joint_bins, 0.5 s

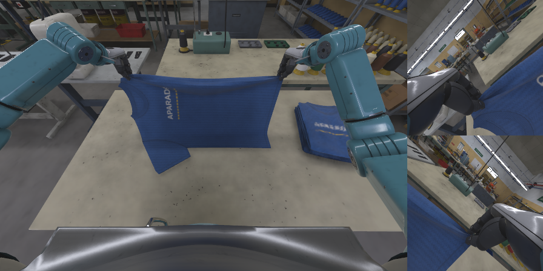R joints 59 35 -25 87 33 -75 19, 657 -317 276, 25 0 -97, 97 0 25, 0, tips 15 33 125, 22 48 125, 2 47 125. L joints 77 48 -60 87 47 -62 37, 659 307 276, 24 0 -97, -97 0 -24, 2, tips 15 -33 125, 22 -49 125, 5 -50 125. Torso joints 335. Base. Head 0 54. Camera 131 0 580, 58 0 -81, 0 -100 0

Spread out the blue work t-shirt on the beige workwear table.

123 119 136 119 121 130 119 0 128 128 128 128 128 128 128 128 128 100 111 168 119 112 117 107 0 128 128 128 128 128 128 128 128 128 149 128 128 128 128 128
